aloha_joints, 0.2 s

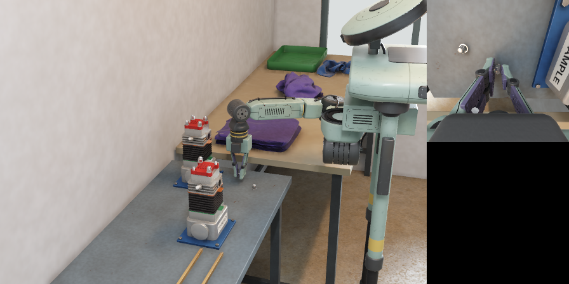R joints 88 88 -85 121 91 -96 -52, 593 -193 41, 0 0 -100, 100 -9 0, 12. Torso joints 603. Base. Camera 188 1638 992, 24 -88 -40, -97 -25 -3
[1.537, 1.528, -1.478, 2.114, 1.582, -1.672, -0.905, 0.10, 0.603, 0.000, 0.000, 0.000]

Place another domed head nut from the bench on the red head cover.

[1.492, 1.565, -1.394, 2.136, 1.661, -1.723, -1.056, 0.00, 0.603, 0.000, 0.000, 0.000]
